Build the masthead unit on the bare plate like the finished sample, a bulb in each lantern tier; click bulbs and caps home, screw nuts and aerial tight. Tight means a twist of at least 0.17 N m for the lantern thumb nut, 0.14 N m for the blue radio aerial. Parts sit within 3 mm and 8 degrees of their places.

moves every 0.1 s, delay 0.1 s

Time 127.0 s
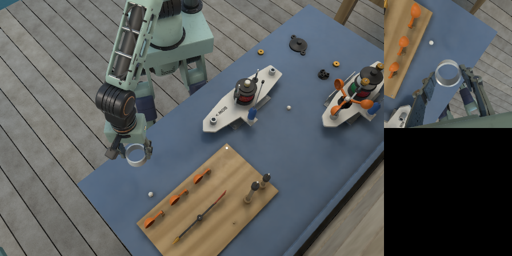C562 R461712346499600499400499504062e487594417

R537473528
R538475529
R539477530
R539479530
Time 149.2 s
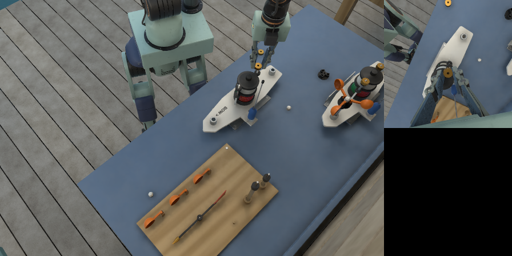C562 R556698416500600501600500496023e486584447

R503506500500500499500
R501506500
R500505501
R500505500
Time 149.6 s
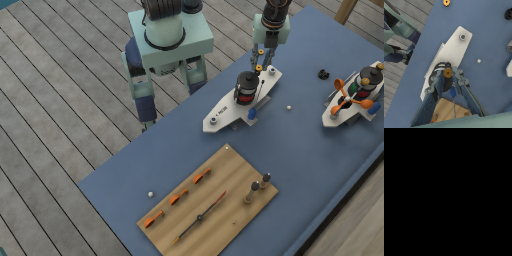C562 R556701416501600501600499496023e487585446

R500504500
R500504500
R500504500
R500504500
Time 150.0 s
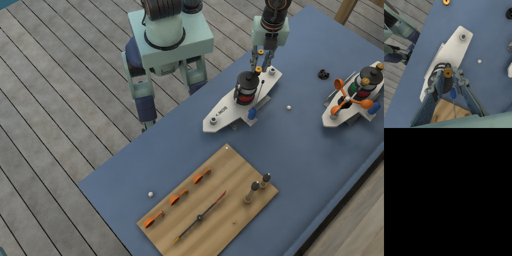C562 R556703416501600501600499496023e487585445

hold
hold
R501501500500522500500
R501501500500544500500
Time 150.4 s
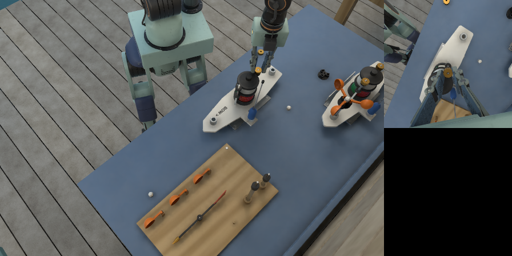C562 R556703416501600501600499492023e487585444

R501501500500551500500
R501501500500552500500
R500501501500552500500
R500501501501553500500
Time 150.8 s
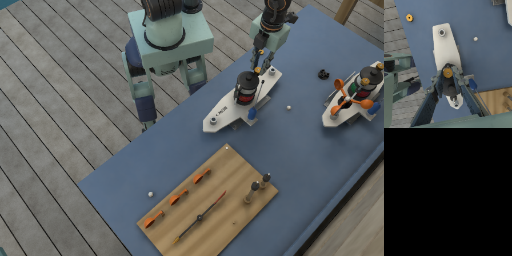C562 R556704416501600501558500419023e488585445

R500501501501552500500
R500501501501552500500
R500500501501552500500
R500500501501553500500
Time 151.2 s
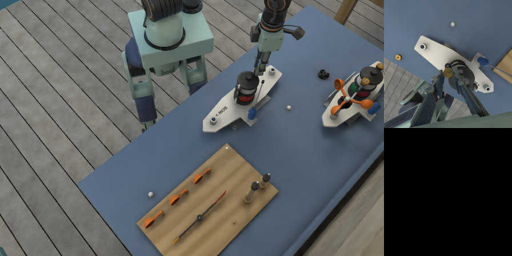C562 R556704416501600501484501401023e488585446

R500500501501552500500
R500500501501551500500
R500500502501552500500
R500500502501553500500
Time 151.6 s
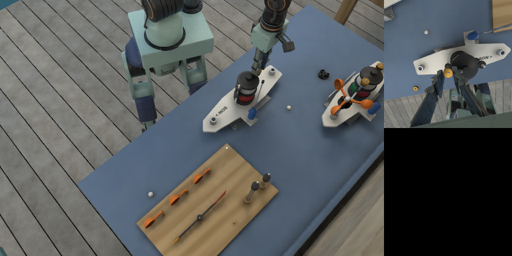C562 R556704416501600500425501434023e488585446

R501500502501552500500
R501500502501552500500
R501500502501551499500
R501500502501552499500
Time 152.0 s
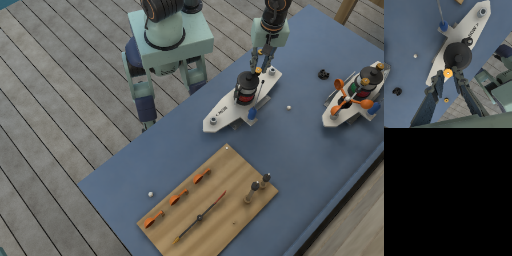C562 R556704416500600500400500508023e489585447

R501500502501551499500
R501500502501548499500
R501500502501530499500
R502500502500510500500
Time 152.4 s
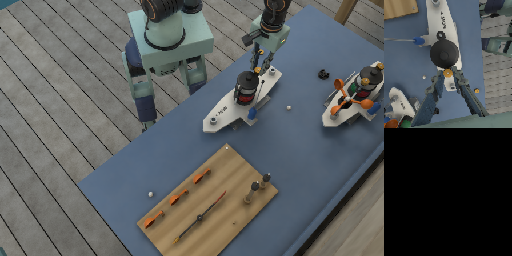C562 R556704416501600501430500571023e489585447

R502500502500502500500
hold
R501500502501496499510
R501500502501478499500
